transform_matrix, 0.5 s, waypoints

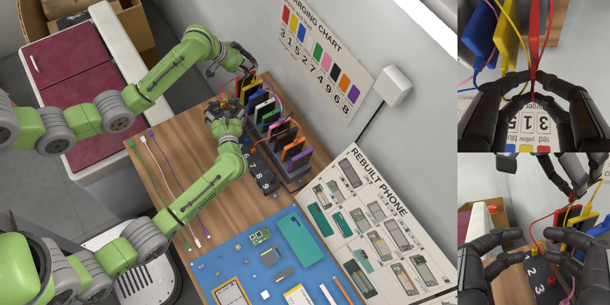R 649 134 161, 39 89 -24, 92 -40 0, 24, tips 19 -20 131, 18 20 130, -18 20 130, -18 -20 130. L 780 197 209, 66 -5 -75, 5 100 -2, 1, tips 19 7 146, 18 -10 146, -18 -6 147, -18 4 146. Base. Camera 366 -433 1172, 19 37 -91, 87 -49 -2
right matrix: 0.099 0.915 0.391 0.649 0.221 -0.403 0.888 0.134 0.970 -0.002 -0.243 0.161; gripper: 0.024; thumb: 0.019 -0.020 0.131; index: 0.018 0.020 0.130; middle: -0.018 0.020 0.130; ring: -0.018 -0.020 0.130
left matrix: -0.752 0.052 0.657 0.780 0.029 0.999 -0.046 0.197 -0.658 -0.016 -0.753 0.209; gripper: 0.001; thumb: 0.019 0.007 0.146; index: 0.018 -0.010 0.146; middle: -0.018 -0.006 0.147; ring: -0.018 0.004 0.146
base: 0.000 0.000 0.000

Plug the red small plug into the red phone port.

right matrix: 0.099 0.915 0.391 0.650 0.222 -0.403 0.888 0.135 0.970 -0.001 -0.243 0.161; thumb: 0.019 -0.021 0.131
left matrix: -0.752 0.087 0.653 0.780 0.042 0.996 -0.084 0.197 -0.657 -0.036 -0.753 0.197; gripper: 0.000; thumb: 0.019 -0.023 0.126; index: 0.018 0.031 0.115; middle: -0.018 0.037 0.113; ring: -0.018 -0.038 0.114
